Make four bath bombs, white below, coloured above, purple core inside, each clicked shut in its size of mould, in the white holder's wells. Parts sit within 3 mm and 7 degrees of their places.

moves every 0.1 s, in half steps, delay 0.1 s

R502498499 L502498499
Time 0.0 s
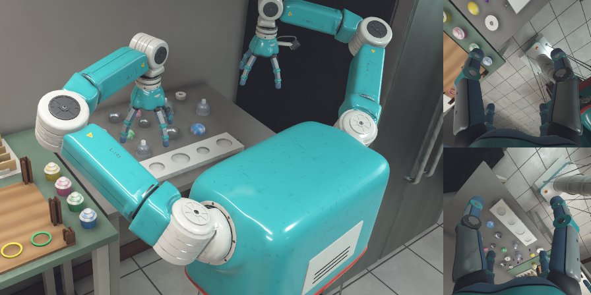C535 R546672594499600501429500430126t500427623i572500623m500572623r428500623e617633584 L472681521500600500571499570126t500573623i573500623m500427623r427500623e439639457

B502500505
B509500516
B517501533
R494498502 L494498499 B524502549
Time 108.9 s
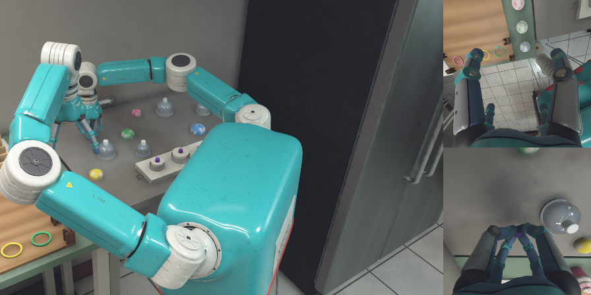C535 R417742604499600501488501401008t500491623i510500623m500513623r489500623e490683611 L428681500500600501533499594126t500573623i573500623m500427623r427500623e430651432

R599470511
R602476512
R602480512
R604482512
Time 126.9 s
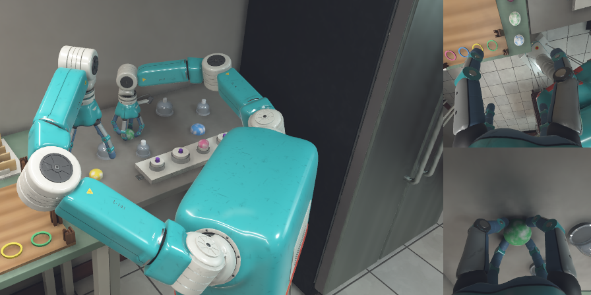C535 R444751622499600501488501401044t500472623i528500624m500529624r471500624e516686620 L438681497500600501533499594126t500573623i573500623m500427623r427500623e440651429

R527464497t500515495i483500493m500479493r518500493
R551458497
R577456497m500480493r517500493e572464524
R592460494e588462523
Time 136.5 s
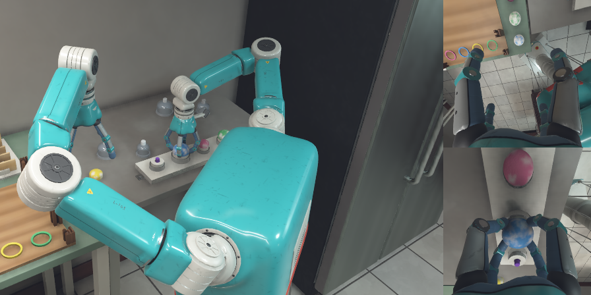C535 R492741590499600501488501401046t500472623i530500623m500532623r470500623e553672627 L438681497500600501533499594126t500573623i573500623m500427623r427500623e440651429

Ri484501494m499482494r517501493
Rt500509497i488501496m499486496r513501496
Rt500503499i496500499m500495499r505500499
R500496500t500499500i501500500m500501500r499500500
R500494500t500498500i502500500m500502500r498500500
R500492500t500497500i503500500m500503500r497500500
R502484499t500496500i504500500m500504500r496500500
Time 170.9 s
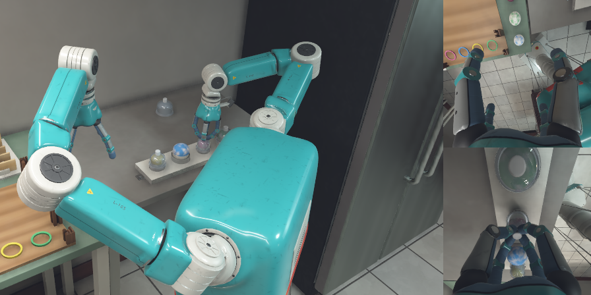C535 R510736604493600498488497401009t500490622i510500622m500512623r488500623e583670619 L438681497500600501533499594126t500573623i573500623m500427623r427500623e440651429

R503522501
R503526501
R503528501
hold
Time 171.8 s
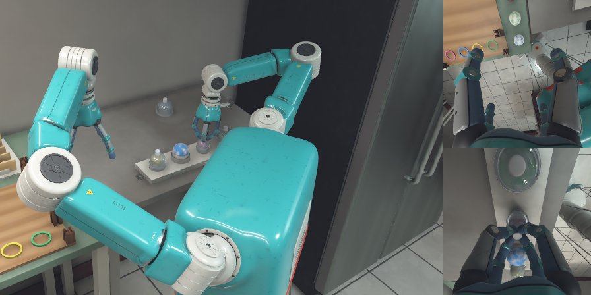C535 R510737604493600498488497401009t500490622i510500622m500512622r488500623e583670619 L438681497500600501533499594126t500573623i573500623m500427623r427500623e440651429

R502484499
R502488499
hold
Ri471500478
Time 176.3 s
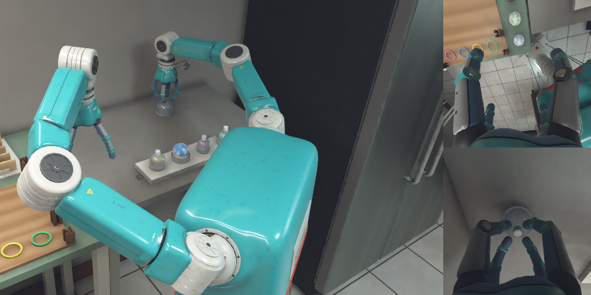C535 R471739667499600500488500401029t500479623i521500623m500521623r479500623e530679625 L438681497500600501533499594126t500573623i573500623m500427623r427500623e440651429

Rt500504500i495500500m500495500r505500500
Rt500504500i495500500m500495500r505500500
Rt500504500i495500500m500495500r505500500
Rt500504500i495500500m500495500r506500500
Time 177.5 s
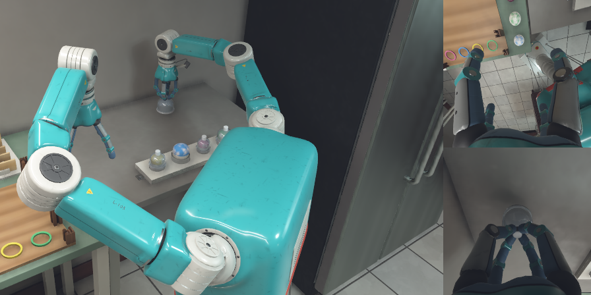C535 R472735664499600500488500401010t500489622i512500623m500512623r489500623e533677625 L438681497500600501533499594126t500573623i573500623m500427623r427500623e440651429

R523458415t500513492
R526462408t500514491i476500484m500476484r525500483
R526466406t500516490i474500482m500473481r528500480
R527470403497500499500t500518488i471500479m500471478r530500477
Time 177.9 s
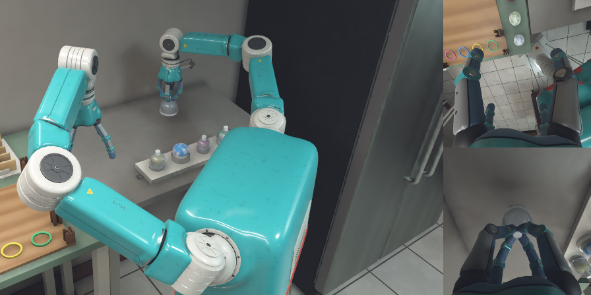C535 R477727646499600501488501401010t500489622i512500623m500512623r489500623e546671626 L438681497500600501533499594126t500573623i573500623m500427623r427500623e440651429

R527472403t500519488i470500478m500470477r531500476
R527474403
R527474403
R527476403e517482493
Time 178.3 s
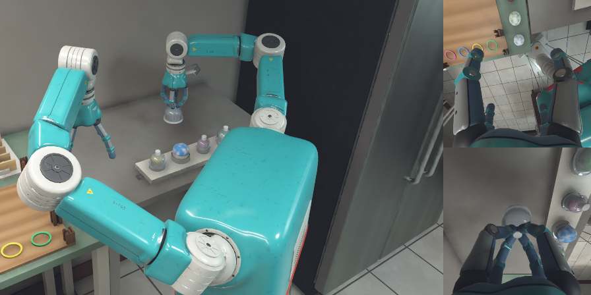C535 R483722625499600501488501401009t500489622i511500623m500512623r489500623e555668625 L438681497500600501533499594126t500573623i573500623m500427623r427500623e440651429

R525478404e513484494
R527480403
R526484406
R524488417
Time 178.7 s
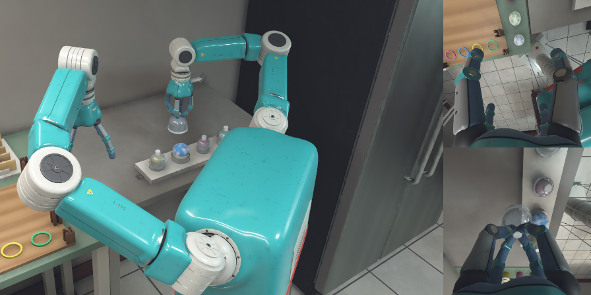C535 R488718604499600501488501401009t500489622i511500623m500512623r489500623e558665624 L438681497500600501533499594126t500573623i573500623m500427623r427500623e440651429

R520492429
R514496450
R509500470
R504500488
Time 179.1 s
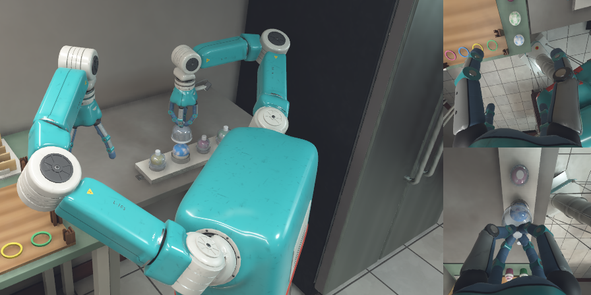C535 R491717590499600501488501401009t500489622i511500623m500512623r489500623e556664624 L438681497500600501533499594126t500573623i573500623m500427623r427500623e440651429

R502498496
hold
hold
R501512502496500505500
R502528503493500507500
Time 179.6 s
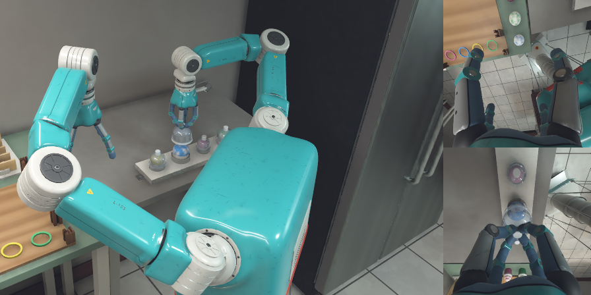C535 R492717589499600500488500401009t500489622i511500623m500512623r489500623e556664624 L438681497500600501533499594126t500573623i573500623m500427623r427500623e440651429

R505540504494500506500
R504546502
R502542499
R502534499
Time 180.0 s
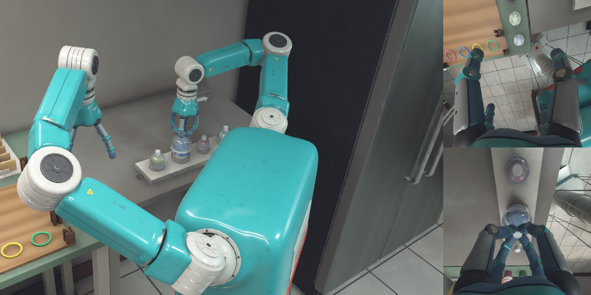C535 R492726590495600497488496401009t500489622i511500623m500512623r489500623e559666624 L438681497500600501533499594126t500573623i573500623m500427623r427500623e440651429

R502526499
R502518499
R502510499
R500504500
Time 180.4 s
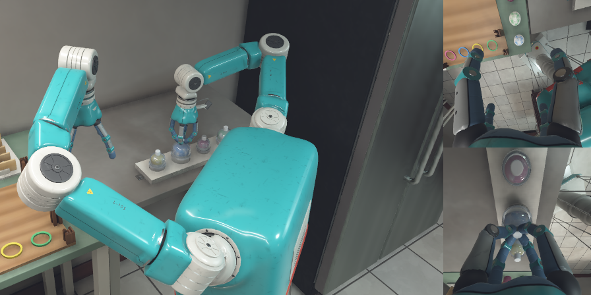C535 R492732590495600497488496401009t500489622i511500623m500512623r489500623e557668625 L438681497500600501533499594126t500573623i573500623m500427623r427500623e440651429

R503502501
R503500501
hold
hold
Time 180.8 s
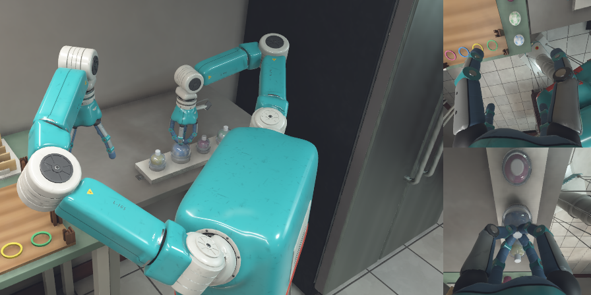C535 R492733590495600497488496401009t500489622i511500623m500512623r489500623e557668625 L438681497500600501533499594126t500573623i573500623m500427623r427500623e440651429

R503508501
R503514501
R503518501t500518488i471501478r531501477
R503524501i471501478r531501477
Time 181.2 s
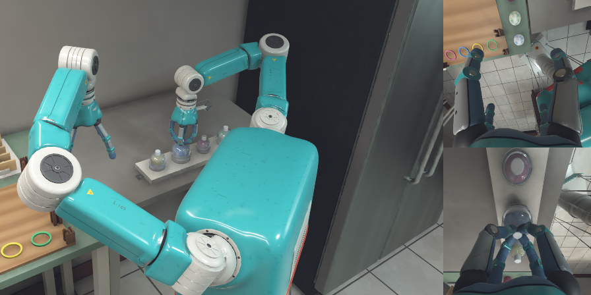C535 R492733590494600497488496401009t500489622i511500622m500512623r489500623e557668625 L438681497500600501533499594126t500573623i573500623m500427623r427500623e440651429

R503528501
R504530502
R504530502
R504526502
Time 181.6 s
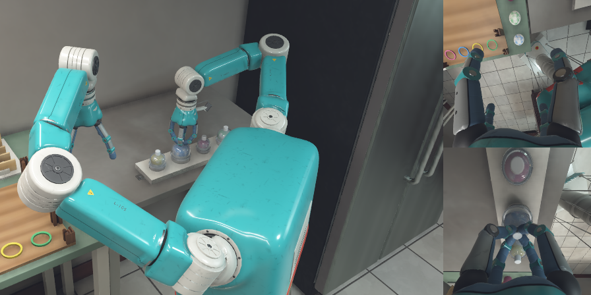C535 R491734590494600497488497401009t500489621i511500622m500511622r489500623e557668625 L438681497500600501533499594126t500573623i573500623m500427623r427500623e440651429

R504514502
R504502502
R504492502
R504486502
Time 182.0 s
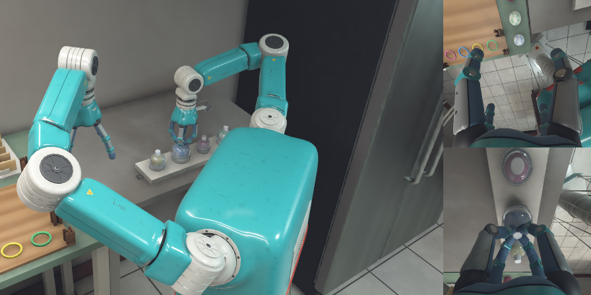C535 R492733590495600497488496401009t500489622i511500622m500512623r489500623e557668625 L438681497500600501533499594126t500573623i573500623m500427623r427500623e440652429

R502484499
R501486497
hold
hold
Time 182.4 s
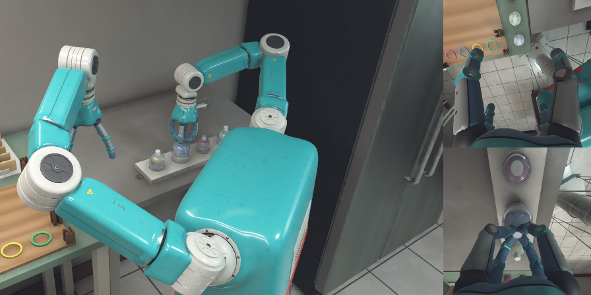C535 R492731590495600497488496401009t500489622i511500622m500511623r489500623e558668625 L438681497500600501533499594126t500573623i573500623m500427623r427500623e440651429

hold
R502502499
R503510501
R503510501
R502504499
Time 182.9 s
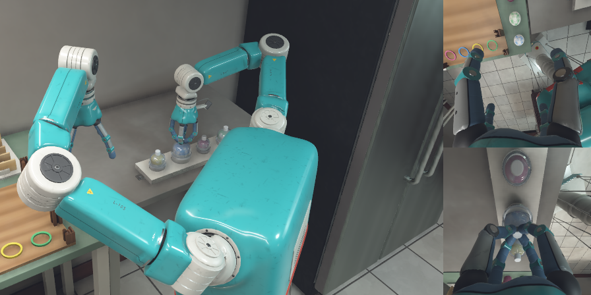C535 R492733590495600497488496401009t500489622i511500622m500511623r489500623e558668625 L438681497500600501533499594126t500573623i573500623m500427623r427500623e440651429

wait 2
Rt500514491i476500485m500477485r525500484
R502498499t500505498i491500496m500491496r509500496
R502496499t500499500i501500500m500501500r499500500
R502494499t500498500i502500500m500502500r498500500
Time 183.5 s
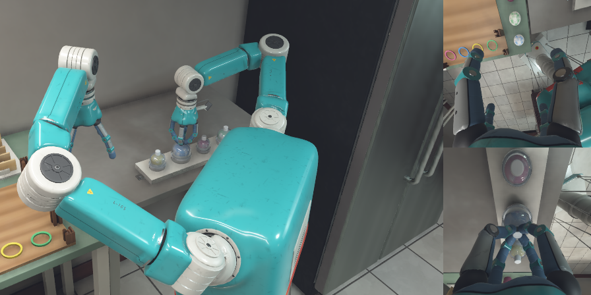C535 R492733590495600497488496401010t500489622i512500623m500512623r489500623e557668625 L438681497500600501533499594126t500573623i573500623m500427623r427500623e440651429

R502486499t500497499i503500499m500503499r497500499
R500470500t500496499i503500499m500503499r497500499
R501446502t500487501i512500500m500512500r486500499
R504426507t500486501i514500501m500514500r485500500
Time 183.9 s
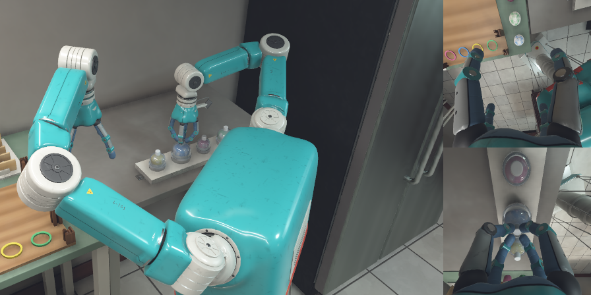C535 R492730590495600497488496401016t500485622i515500622m500515623r486500623e558668625 L438681497500600501533499594126t500573623i573500623m500427623r427500623e440651429

R511414527t500489501i512500501
R518412548m500507500
R521426560i504500500
R521444560i502500500
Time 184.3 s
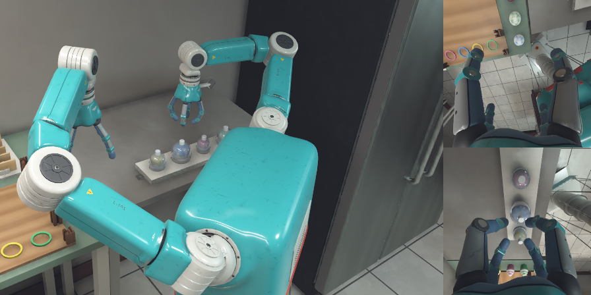C535 R494713596495600497488496401043t500472623i528500623m500528623r472500623e564666624 L438681497500600501533499594126t500573623i573500623m500427623r427500623e440651429

R517468547t500499500
R513486530
R507494514
hold
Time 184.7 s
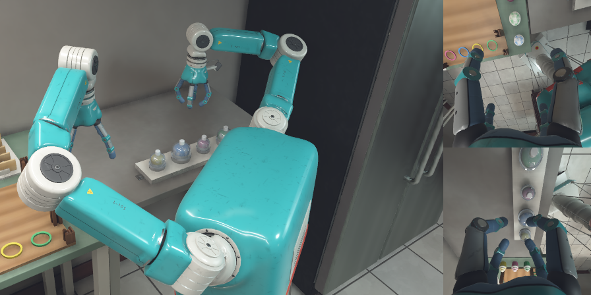C535 R498705606495600496488496401045t500471623i529500623m500529623r471500623e570666623 L438681497500600501533499594126t500573623i573500623m500427623r427500623e440651429

hold
hold
hold
hold
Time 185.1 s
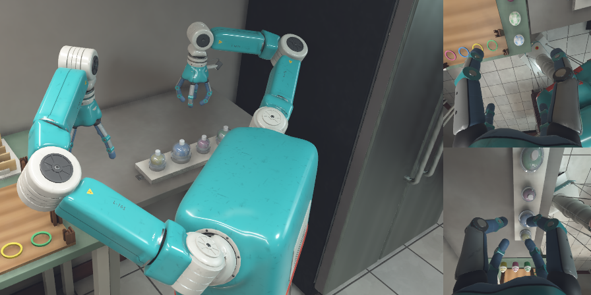C535 R498705606495600497488496401045t500470623i529500623m500529623r471500623e570666622 L438681497500600501533499594126t500573623i573500623m500427623r427500623e440651429

hold
hold
hold
hold
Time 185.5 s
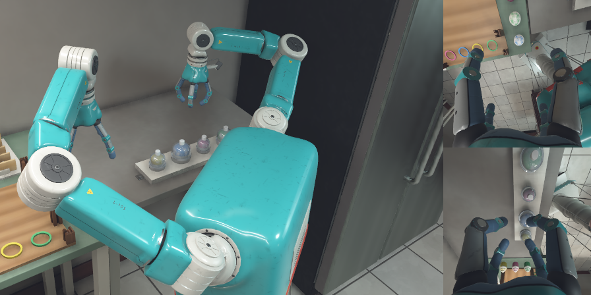C535 R498705606495600497488496401045t500470623i529500623m500529623r471500623e570666622 L438681497500600501533499594126t500573623i573500623m500427623r427500623e440651429

done
